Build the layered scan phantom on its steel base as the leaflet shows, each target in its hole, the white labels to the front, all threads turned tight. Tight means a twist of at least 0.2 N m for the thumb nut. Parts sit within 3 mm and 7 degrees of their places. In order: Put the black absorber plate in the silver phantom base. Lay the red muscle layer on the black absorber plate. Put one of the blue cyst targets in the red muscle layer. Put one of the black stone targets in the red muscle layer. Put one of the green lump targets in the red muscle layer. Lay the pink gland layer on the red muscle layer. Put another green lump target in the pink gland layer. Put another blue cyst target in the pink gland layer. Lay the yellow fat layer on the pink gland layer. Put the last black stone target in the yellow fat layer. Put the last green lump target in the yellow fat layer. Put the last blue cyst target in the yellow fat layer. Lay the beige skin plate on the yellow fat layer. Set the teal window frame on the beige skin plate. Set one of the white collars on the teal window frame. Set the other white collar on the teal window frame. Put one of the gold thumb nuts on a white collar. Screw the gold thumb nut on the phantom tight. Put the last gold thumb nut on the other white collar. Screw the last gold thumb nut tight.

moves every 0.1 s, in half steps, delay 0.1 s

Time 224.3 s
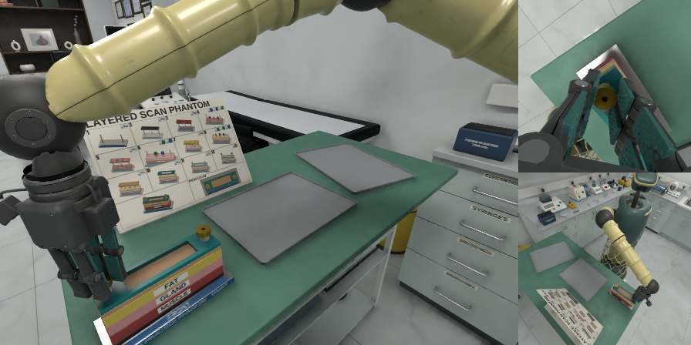C527 R443575320500600500528500596022e542477372

R502500499501612502500
R502500499501610502500e507466454
R502500499500610500500
R502500499500610500500
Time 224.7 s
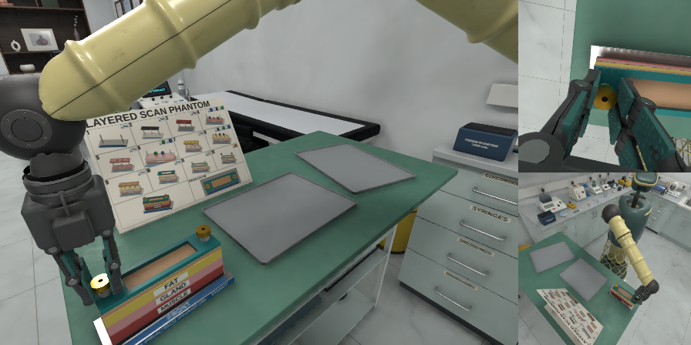C527 R443575320500600500590500544021e543469362

R502500499500610500500e507470440
R502500499503604501500e505480456
R503500501503586501500
R503500501500558500512
